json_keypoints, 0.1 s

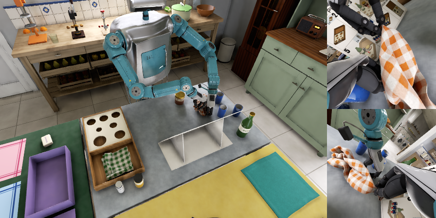R 519 54 107, 0 1 -100, 69 73 0, 0, tips 15 35 126, 22 48 125, 4 48 125. L 540 150 15, -1 1 -100, -74 67 1, 19, tips 15 -30 124, 21 -64 125, 4 -62 125. Base. Camera 973 -640 928, -52 45 -73, 64 77 2
{"right": {"points": [519.4, 53.6, 227.3, 512.4, 46.9, 107.2, 526.2, 61.4, 107.3], "thumb": [15.2, 34.9, 125.6], "index": [22.2, 47.5, 124.8], "middle": [3.6, 48.1, 125.4]}, "left": {"points": [540.4, 148.7, 134.6, 525.2, 162.8, 14.9, 553.8, 136.9, 14.4], "thumb": [14.9, -29.6, 124.3], "index": [21.1, -64.5, 124.7], "middle": [4.0, -61.8, 124.8]}, "base": [0.0, 0.0, 0.000]}

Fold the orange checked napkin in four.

{"right": {"points": [519.8, 53.7, 227.1, 512.8, 47.0, 107.1, 526.5, 61.5, 107.1], "thumb": [16.9, 53.9, 119.5], "index": [20.1, 38.2, 120.9], "middle": [4.7, 44.2, 123.7]}, "left": {"points": [539.6, 149.9, 129.6, 526.3, 162.4, 9.9, 549.9, 140.9, 9.3], "thumb": [14.9, -33.6, 124.3], "index": [21.0, -61.5, 125.7], "middle": [4.0, -57.8, 125.3]}, "base": [0.0, -0.2, 0.000]}
